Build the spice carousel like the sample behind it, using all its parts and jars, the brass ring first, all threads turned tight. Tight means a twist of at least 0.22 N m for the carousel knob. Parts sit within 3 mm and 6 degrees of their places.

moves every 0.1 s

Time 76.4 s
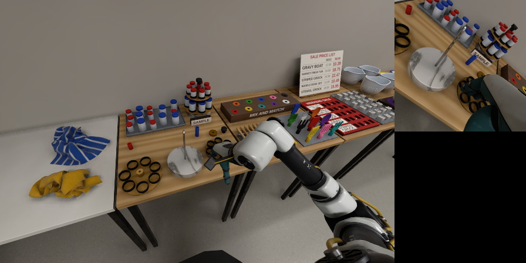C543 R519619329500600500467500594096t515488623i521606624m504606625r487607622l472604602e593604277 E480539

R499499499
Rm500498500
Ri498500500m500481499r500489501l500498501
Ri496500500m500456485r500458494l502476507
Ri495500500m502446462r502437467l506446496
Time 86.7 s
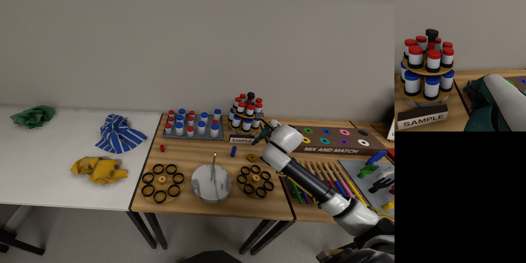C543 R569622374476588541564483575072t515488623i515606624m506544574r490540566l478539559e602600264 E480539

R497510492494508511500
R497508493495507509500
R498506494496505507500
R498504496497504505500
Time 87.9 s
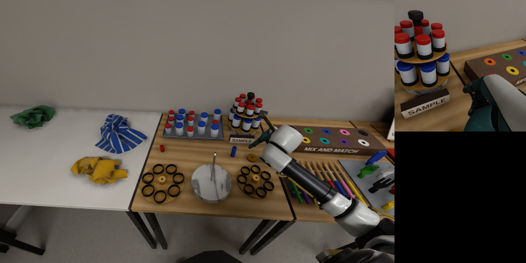C543 R568626370466586537573500569072t515488623i515606624m506544574r490540566l478539559e603599264 E480539

R499512505500481500500
R498523506500480500500t500505501i500495501
R497529505500479500500t500512502i500489502
R498529504500479500500t500514501i500486501
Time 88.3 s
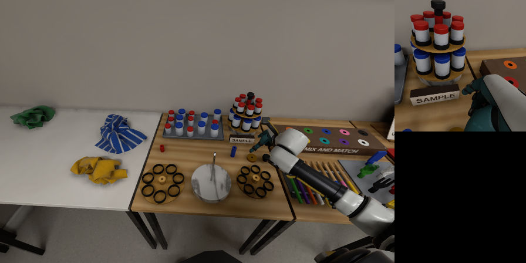C543 R567634372458587526553500585063t515494624i515599625m506544574r490540566l478539559e606594263 E480539

R500524502500480500500t500512500i500487500
R502518500500480500500t500510500i500489500
R502511499500480500500t500504500i500496500
R502506499500480500500t501515499i501485499m500500498r500501498l501501498
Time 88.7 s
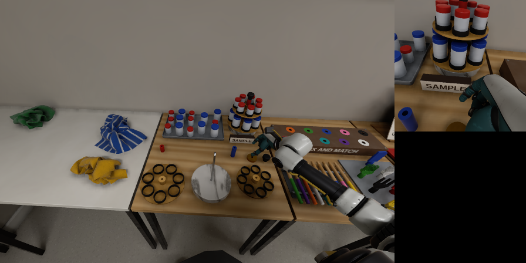C543 R567642372452587514529501596042t515507625i515585626m506544574r490540566l478539559e606594263 E480539

R501502500500480500500t500503500i500496500m501500500r500501500l501500500
R500500501500480499500t500514499i500488499m500500498r500500498l500500499
R500500501500479499500t499496500i499506500m500500501r500500501l500500501
R499501500500479500500
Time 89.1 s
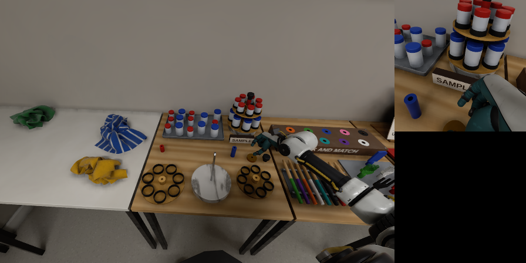C543 R568644372451587501503501600026t515518624i515575625m506544573r490540565l479539559e606592268 E480539

R499501499500479500500r500500501
R499501499500480500500i500503500
R499502499500479500500
R498503499500480500500
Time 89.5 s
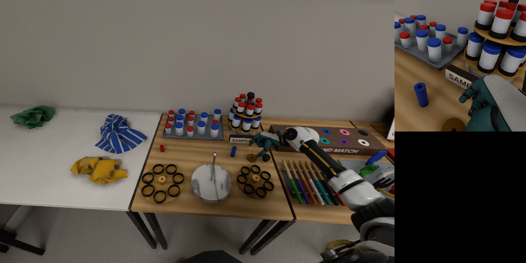C543 R568645372452587488477501597037t515511624i515583625m506544574r490541566l479539559e601595274 E480539

R498503499501480500500
R498503499501483500500
R499501499500488500500
hold
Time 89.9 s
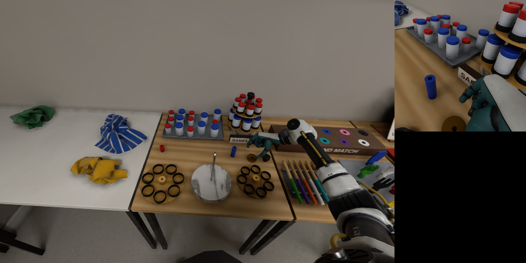C543 R568647371455586478456500590038t515511624i515583625m506544574r490541566l479539559e594598281 E480539

hold
hold
hold
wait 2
R500497498
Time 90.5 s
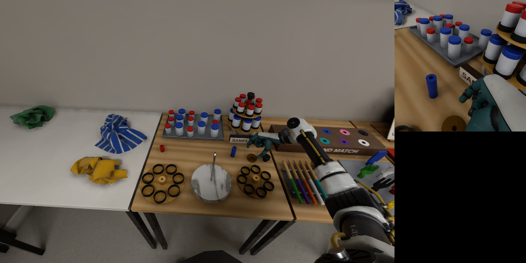C543 R568646371455586477455500589038t515511624i515583625m506544574r490541566l479539559e593598282 E480539

hold
hold
hold
R499507498
R499516497
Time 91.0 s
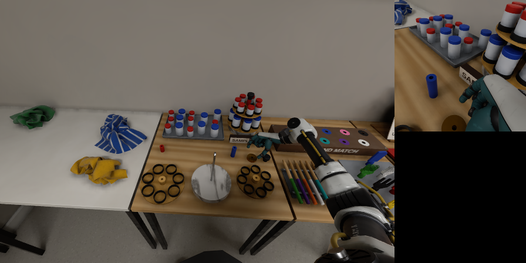C543 R568647371455587477455500589038t515511624i515583625m506544574r490541566l479539559e594598282 E480539

R499521497
R500518498
R500513498
R500508498
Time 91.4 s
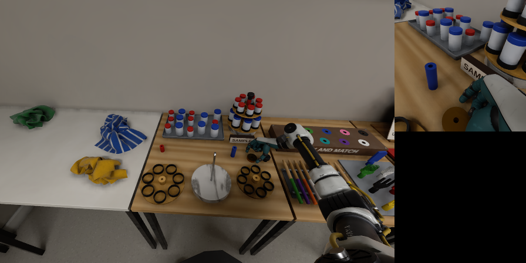C543 R568655371455586477455500589038t515511624i515583625m506544574r490541566l479539559e590602282 E480539

R499503499
R499500499
hold
Rt500506500i500495500
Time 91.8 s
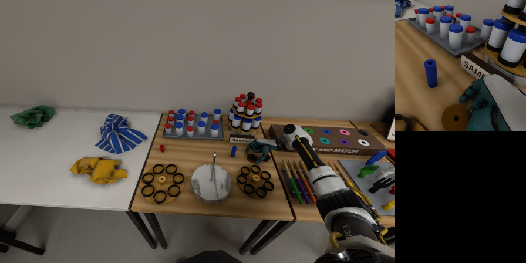C543 R568656371455586477455501589038t515511624i515583625m506544574r490541566l479539559e590602283 E480539

hold
Ri500495500
Rt500504500i500495500
Ri500495500
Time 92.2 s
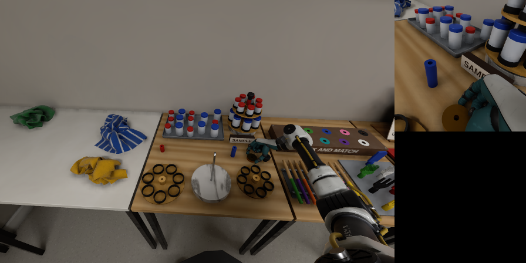C543 R568656371455586477455501589029t515516624i515576625m506544574r490541566l479539559e590602283 E480539

Rt500499500i500495500
Ri500495500
Rt500503500i500498500
Rt500509499i501494499m500500498r500500498l500500499
Rt500513498i501490498m500500497r500500497l500500497
R499496498m500500497l501500497
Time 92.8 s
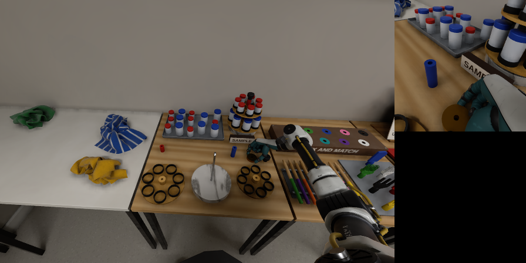C543 R568656371455586477455501589026t515517624i515572625m506544572r490541564l479539558e590602283 E480539

R497484498t500512498i501488498m500500497r500500497
R494469497m500500497r500500497l501501498
R485456493501498500500m500500497l500500498
R476451488501496500500t501508499i501492498m500500497r500500497l500500498
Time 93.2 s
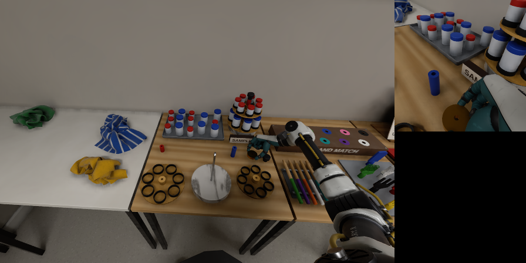C543 R566647370456587477454500589025t515518624i515572625m506544568r490540561l479540555e594599280 E480539

R466454483500494500500t501509499i501490498m500500497l500500498
R461458481500492500500t501511499i501489498m500500497r500501497l500501498
R459462479500490500500t501512499i501488498m500500497l500501498
R460461478500488500500t501512498m500501498
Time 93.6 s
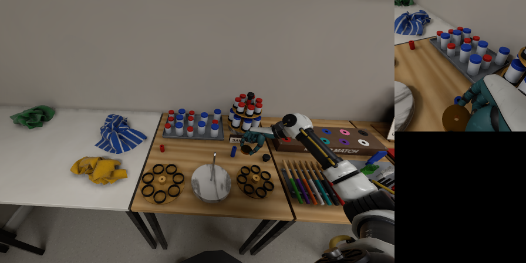C543 R553632363458587473446500584025t515517625i515572625m506544564r491541558l479540552e600593277 E480539

R460462476499487500500m500501498r499501499l500501499
R460460476500485501500r499501499
R461461476500485501500
R461460477500486501500
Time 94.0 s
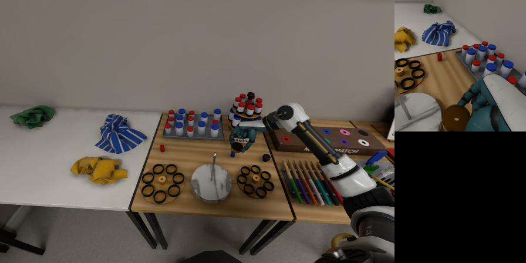C543 R540620356463587467433500575026t515518624i514572625m506545563r490542557l478541551e599592280 E480539

R461460477499488500500
R462462479500490500500
R467469481500493500500
R474477485
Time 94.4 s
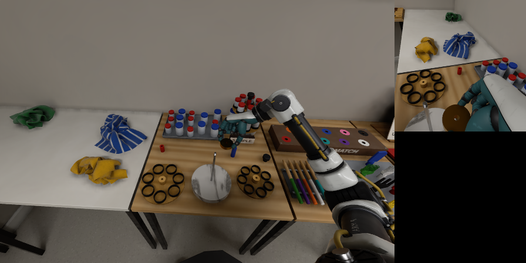C543 R526606347469587462423500564026t515518624i514572625m506545563r490542557l478541551e592596286 E480539

R485487491
hold
hold
hold
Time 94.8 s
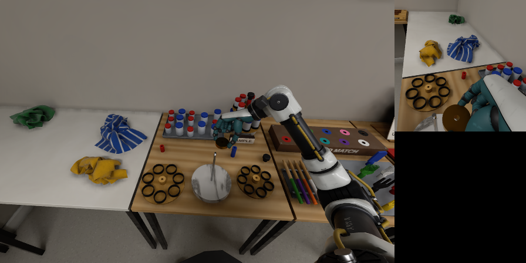C543 R521602345469587461422500563026t515518624i514572625m506545563r490542557l478541551e590597287 E480539

R492498490500499500500
R486498481
R483498476
R486499480
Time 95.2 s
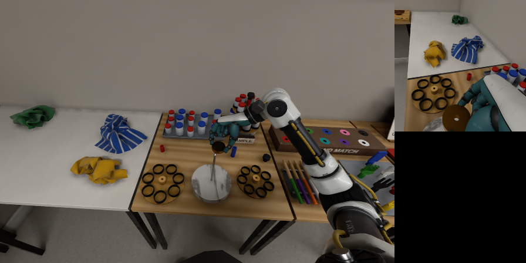C543 R518602339470587461421500562026t515518624i514572625m506545563r490542557l478541551e591598285 E480539

R490500487
R494501493
R497501497
R498502498
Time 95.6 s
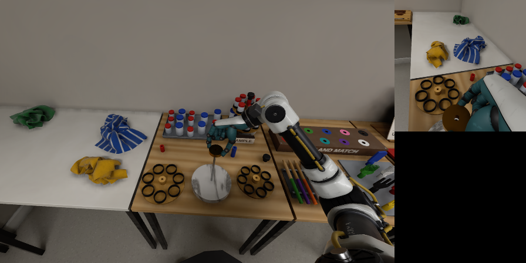C543 R515602336469587461421500562026t515518624i514572625m506545563r490542557l478541551e591599284 E480539

R499504499
R499506499
R499504499
R499501499
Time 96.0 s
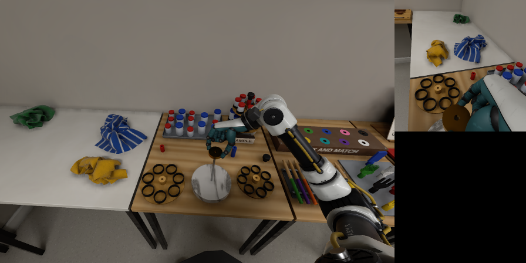C543 R515605336469587461421500562026t515518624i514572625m506545563r490542557l478541551e591601283 E480539

hold
hold
R499516499
R499535499
R499550499
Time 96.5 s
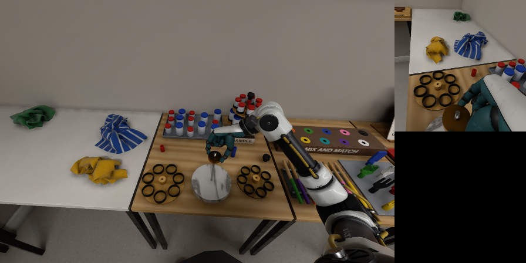C543 R515613336469587461421500562026t515518624i514572625m506545563r490542557l478541551e590604281 E480539

R499553499
R499554499
R499554499
R500552499
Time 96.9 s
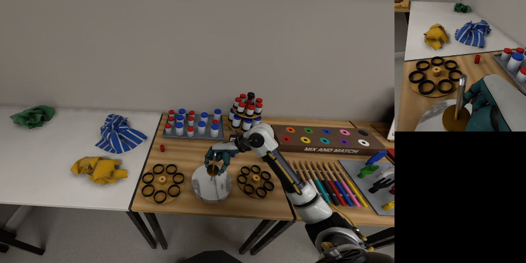C543 R515632336469587460421500562026t515518624i514572625m506545563r490542557l478541551e584614273 E480539

R500549499
R499538499
R499526498t501509499i502491498r500501499
R499512499t500503500i500497500
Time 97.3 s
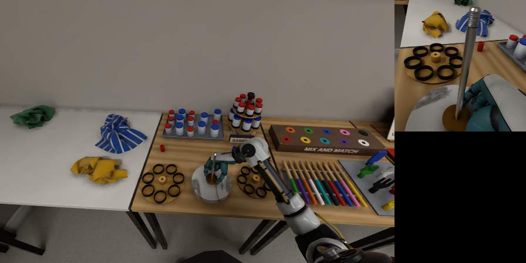C543 R515648336469587461421500562026t515518624i515573625m506545563r490542556l478541551e578621268 E480539

R500504499t500499500i500501500r500499500
Rt500497500i500503500r500499500
Rt500495500i500505500
Rt500493500i500509500m500499505r500499502l500499501
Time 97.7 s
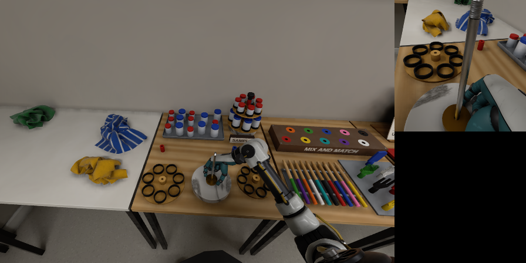C543 R515649336469587461421500562032t515514624i515577625m506545563r490541556l478541551e577621268 E480539

Ri500506500m500499506r500499506l500498505
Rt500497500i500504500m500500507r500499505l500499504
Rt501500500m500500506
Rt500501500i501500500m500500505r500500502l501500502
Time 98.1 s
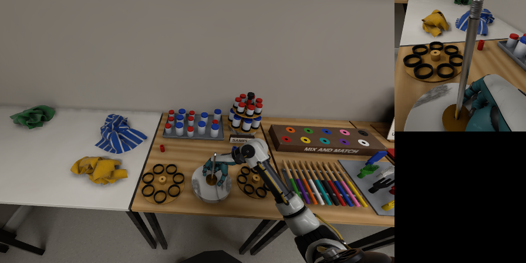C543 R515649336469587461421500562038t515510624i515582625m506544572r490540562l478540556e577621268 E480539

Rt500502500r500500502
Rt500502500i500499500m500500502r500500502
Rr500500502l500500502
Rr500500502
R500494504r500500502
R502485513500499500500l500500501
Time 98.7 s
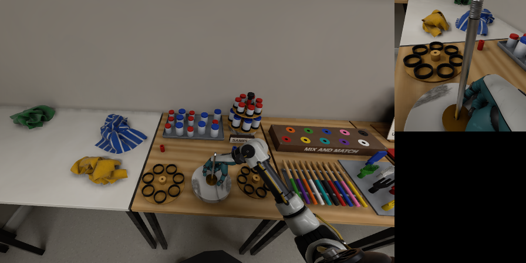C543 R515649337469587461421500562035t515512624i515581625m506544574r490540565l478540559e577621268 E480539

R501477523500498500500t500505500i500495500
R497473530500497500500
R487473528500497500500i500495500
R474473520t499500500i500499500
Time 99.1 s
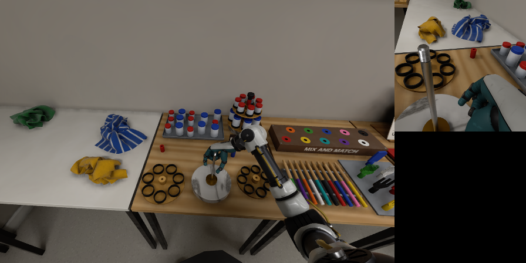C543 R514640346470587460420500559028t515516624i515576626m506544574r490540566l478540559e571619279 E480539

R461475508500498500500t500504499i500495499m500500499r500500499
R451477496500498500500t500503500i500499500m499500500r500500501
R446482487501497500500t500504500i500496500m500500499r500500499
R445489481t500499500i500501500m500500501r500500501
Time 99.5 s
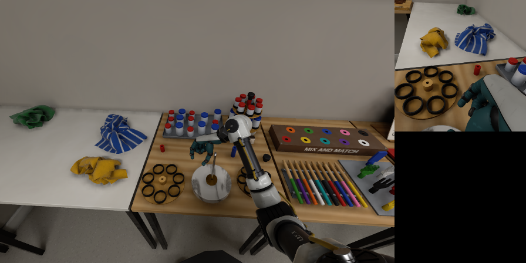C543 R498632347471587459418500557024t515520624i515574625m506543574r490540566l478540559e552623284 E480539

R444497480500498500500t500499500
R444505481500498500500
R446513484
R448521485t500501500
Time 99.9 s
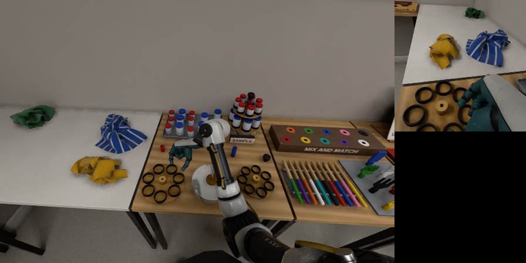C543 R478634341472587458417500555025t515519624i515574625m506544575r490540567l478540559e528626279 E480539

R456525488r500500499
R465524491
R478517495
R490508497
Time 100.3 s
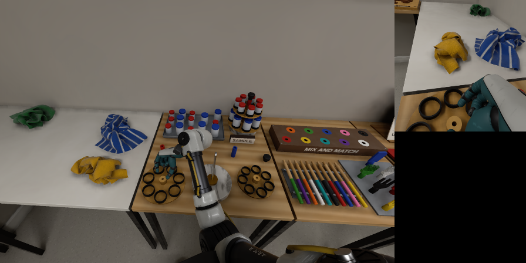C543 R464643338472586458416500555024t515519624i515574625m506544575r490540566l478540559e514626272 E480539

hold
hold
hold
R499507499500494500500
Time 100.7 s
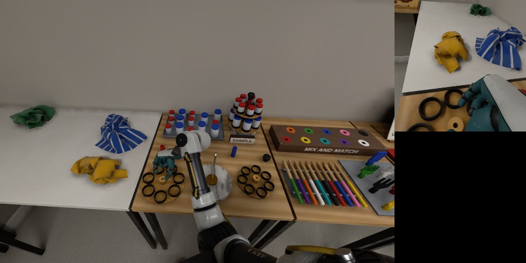C543 R463643337472587458417500555024t515519624i515574625m506544575r490540566l478540559e513626272 E480539

R499515499500489500500
R499520500500490500500
R500518500
R500514499
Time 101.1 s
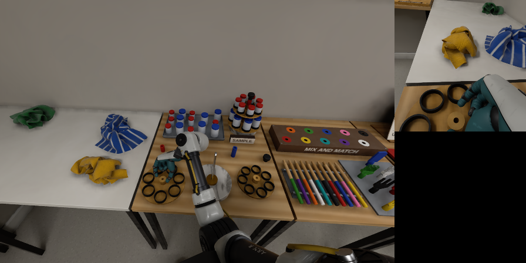C543 R463650337477587455411500546024t515519624i515574625m506544575r490540566l478540559e515625274 E480539

R500508498
R499503499
hold
hold
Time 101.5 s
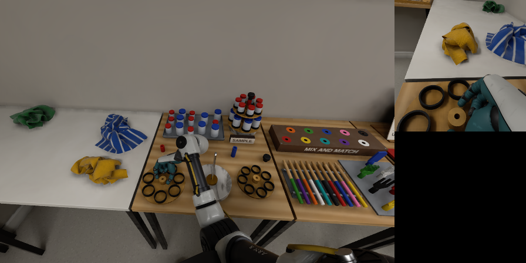C543 R463653337477587455411500546024t515519624i515574625m506544575r490540566l478540559e515626274 E480539

Rt500505500i500496500
hold
Rt500504500i500496500
Rt500504500i500496500
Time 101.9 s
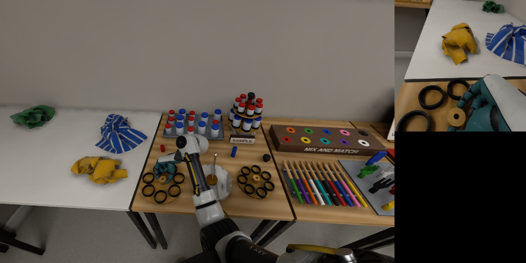C543 R463653338477587456411500546018t515524624i515570625m506544575r490540566l478540559e515626274 E480539

Ri500496500
Rt500499500i500496500
Ri500496500
Ri500496500
Rt500499500i500498500
Rt500505499i500497499m500500499
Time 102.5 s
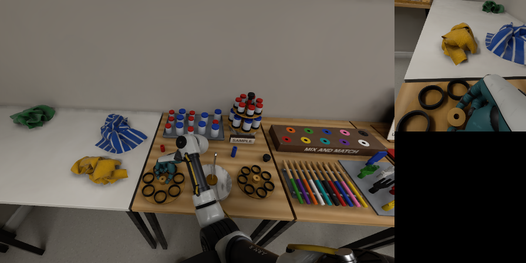C543 R463653338477587456411500546016t515523624i515565625m506544575r490540566l478540559e515626274 E480539

Rt501509498i501493498m500500497r500500497l501500498
Rt501509498
R500496499i501493498m500500497r500500497l501501497
R502482500500501499500m500500497r500500497
R506466503500503500500m500500497r500500497l500500498
